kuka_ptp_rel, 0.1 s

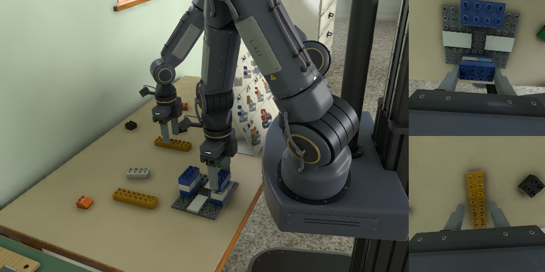R joints -1 47 1 98 -33 41 44, 490 -177 44, 0 0 -100, -26 -96 0, 48. L joints -33 35 -6 135 -37 25 47, 283 83 77, 0 0 -100, -28 -96 0, 62. Torso joints 476. Base. Camera 141 846 639, 20 -85 -49, -98 -18 -7

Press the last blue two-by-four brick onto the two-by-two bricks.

L: PTP_REL {A1 -0.10, A2 0.26, A3 -0.26, A4 0.13, A5 -0.24, A6 -0.42, A7 0.19}
L: GRIP(52.5)
